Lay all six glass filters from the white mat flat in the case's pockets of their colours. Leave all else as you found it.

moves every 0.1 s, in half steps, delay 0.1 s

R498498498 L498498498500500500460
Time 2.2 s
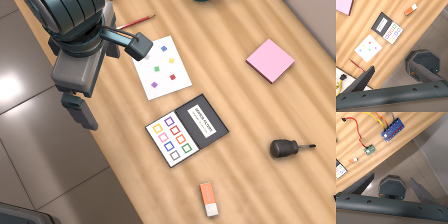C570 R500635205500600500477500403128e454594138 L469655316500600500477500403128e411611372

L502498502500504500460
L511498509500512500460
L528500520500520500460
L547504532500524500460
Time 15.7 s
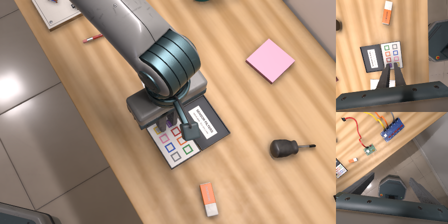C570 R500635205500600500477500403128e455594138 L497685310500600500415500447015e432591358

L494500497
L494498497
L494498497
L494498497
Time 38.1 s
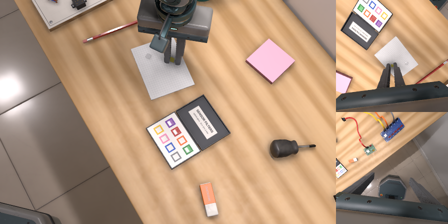C570 R500635205500600500477500403128e455594138 L501687347500600500402500518009e419610370

hold
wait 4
L496500498502500500510
hold
hold
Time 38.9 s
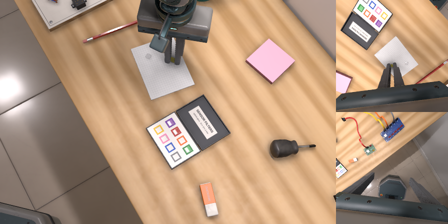C570 R500635205500600500477500403128e455594138 L501687347500600500402500518019e419610370

hold
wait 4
L496500500500500500497
hold
L496500500500500500497
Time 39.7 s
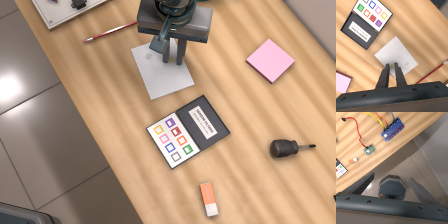C570 R500635205500600500477500403128e455594138 L501687347500600501402500518016e419610370

hold
L498500498500500500497
hold
L498500498500500500497
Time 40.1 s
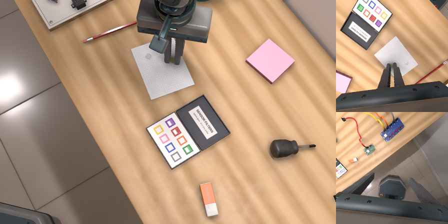C570 R500635205500600500477500403128e455594138 L501687347500600501402500518010e419610370

hold
hold
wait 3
L496490494500488500500
L495480486500476500500
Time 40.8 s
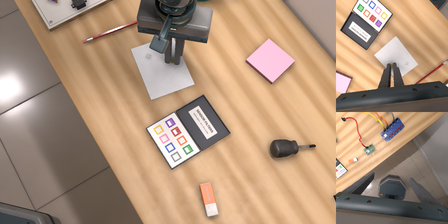C570 R500635205500600500477500403128e455594138 L501687347500600500402500518009e419610369

L489470463500468500500
L485466439500464498500e507480493
L479468413500464498500e515474489
L476474398500462500500e521464484
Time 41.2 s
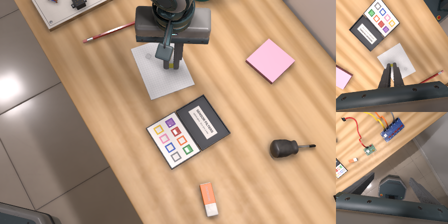C570 R500635205500600500477500403128e455594138 L500683341500600500400500501009e419608369

L473482386500462500500
L472490382498462500500
L473500386498464500500
L476506398498464500500
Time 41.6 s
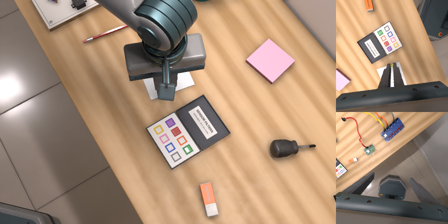C570 R500635205500600500477500403128e454594138 L496680323500600501402501480009e423602366

L479514415498464500500
L482518433498464500500
L488520455498464500500
L492518473498468500500
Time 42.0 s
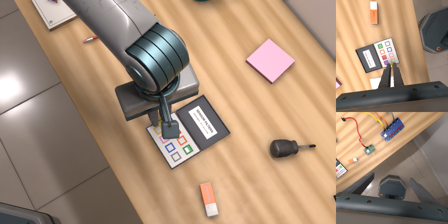C570 R500635205500600500477500403128e455594138 L494683310500600501408500461009e428595362

L495512486498474500500
L497506492
L498502496500490500500
hold
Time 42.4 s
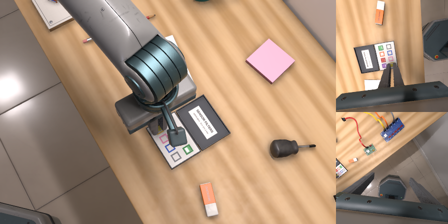C570 R500635205500600500477500403128e455594138 L493685308500600500414500449009e430593360

hold
hold
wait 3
L498496498500500498506
hold
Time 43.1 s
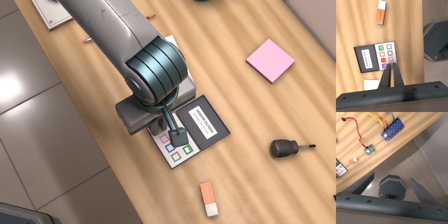C570 R500635205500600500477500403128e454594138 L493685308500600500415500447009e431593360

hold
L496498500500500500500
L498496500
L498494500
L504492502
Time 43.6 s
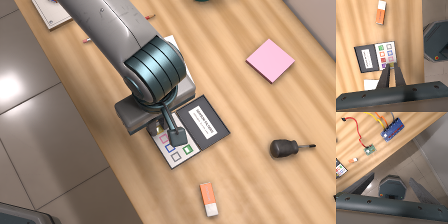C570 R500635205500600500477500403128e455594138 L493685308500600500415500447015e430593360

L514494505
L517496507
L512500505
L506502502
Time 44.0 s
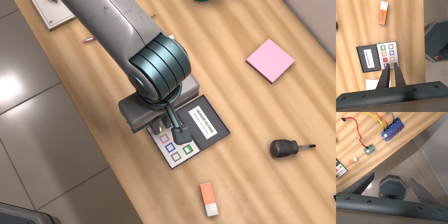C570 R500635205500600500477500403128e455594138 L495685309500600500415500447015e431593360

L502500498
L500500496
L500498494
hold
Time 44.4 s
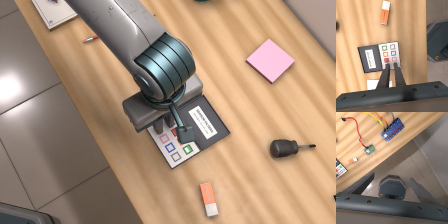C570 R500635205500600500477500403128e455594138 L496685309500600500415500447015e432593359

L500498496
hold
hold
hold
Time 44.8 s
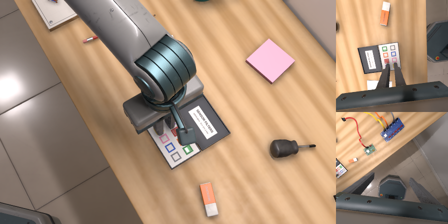C570 R500635205500600500477500403128e455594138 L496686308500600500415500447015e432592359

L496488504500492500503
L493478515500482500500
L489472537500474500500
L485470561500470500500
L479474590500470500500e440560549
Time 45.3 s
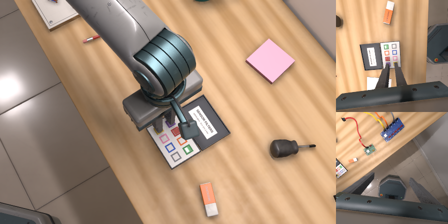C570 R500635205500600500477500403128e455594138 L496683310500600500419500441018e430593360

L475480608502470500500e430586556
L474488621502470500500
L472496623502470500500
L473504613502470502500
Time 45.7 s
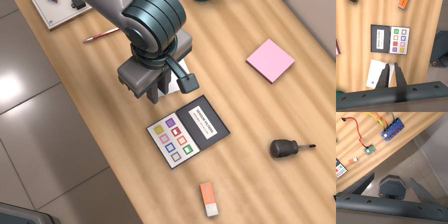C570 R500635205500600500477500403128e455594138 L493680326501600500430500428018e419606369

L476510600502470502500
L479514582502472502500
L481516564502474502500
L483514543502478502500e488546499
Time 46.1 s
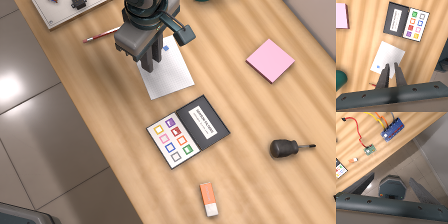C570 R500635205500600500477500403128e455594138 L490681343501600499443500418018e411633373

L488512527e492514501
L493506515504492502500e496494502
Le500490502
L496500500502498500500
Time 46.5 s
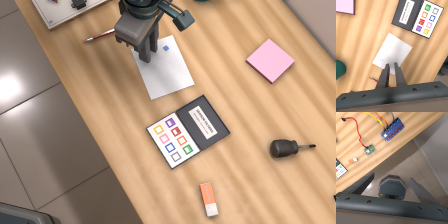C570 R500635205500600500477500403128e454594138 L488683349500600500451500413018e410639373

L496498498
hold
hold
L496508498e500494500
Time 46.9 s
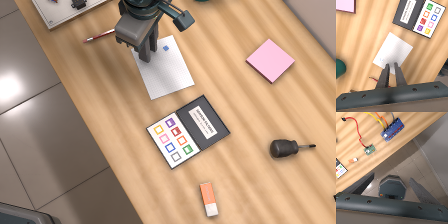C570 R500635205500600500477500403128e454594138 L488684349500600501452501412018e410640373

L496518498e492494503
L496520498e492496503
L496514500e494494502
Le496492502
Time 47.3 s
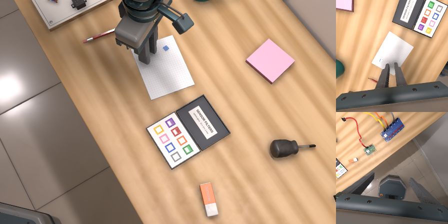C570 R500635205500600500477500403128e454594138 L488686349500600501452500412018e409639373

hold
hold
hold
hold
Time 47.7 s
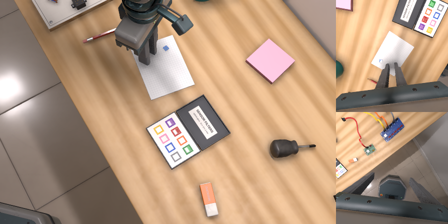C570 R500635205500600500477500403128e454594138 L488687349500600500452500412018e408639373

L498500498500500500497
hold
L498500500500500500497
hold
L498500500500500500497
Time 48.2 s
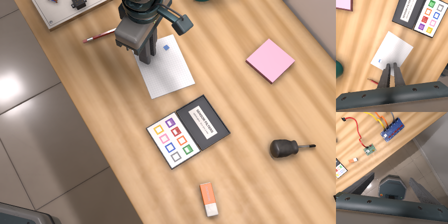C570 R500635205500600500477500403128e455594138 L487687349500600500452500412012e408639373

hold
hold
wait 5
L499490492500506500497
L502482480500514500509
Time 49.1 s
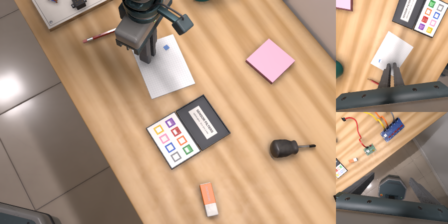C570 R500635205500600500477500403128e454594138 L488687349500600500452500412010e408639373

L508472455500520498500
L514466431500522498509
L520468404500522498500
L525474386500522500500e558320471
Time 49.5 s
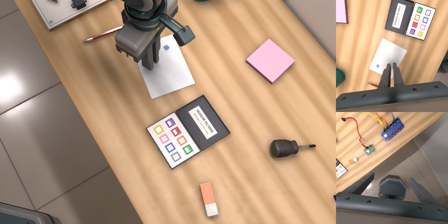C570 R500635205500600500477500403128e454594138 L490683342500600501443501418009e411631373

L528482371498522500500e574324452
L529488365498522500500e583350439
L531494361496524500500e592380428
L531500361496524498500
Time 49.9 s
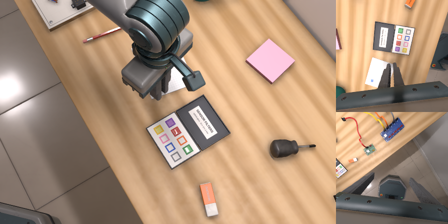C570 R500635205500600500477500403128e455594138 L494680323500600502433501426009e421603367

L529506367496524498500
L526510379498524498500
L522514400498524498500
L518516420498522500500
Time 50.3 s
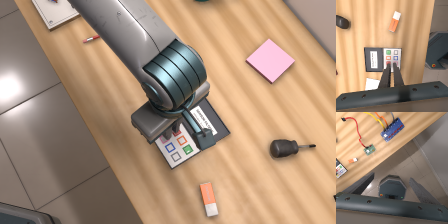C570 R500635205500600500477500403128e455594138 L500681303500600501424501435009e436589355

L512518445498522500500
L505516465498520500500
L503512482498516498500
hold
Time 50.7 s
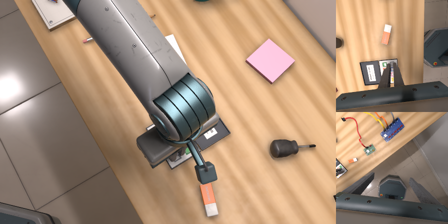C570 R500635205500600500477500403128e454594138 L502685294500600501417500444009e443586348

L500502496
L498500498500502500500
L498498498
hold
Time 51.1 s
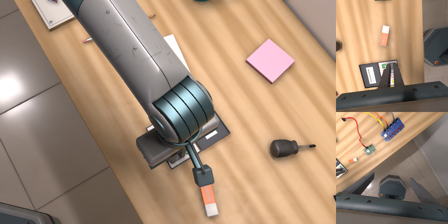C570 R500635205500600500477500403128e454594138 L502686294500600500415500447009e444586348

hold
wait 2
L498498498500500500510
L498498498500500500505
hold
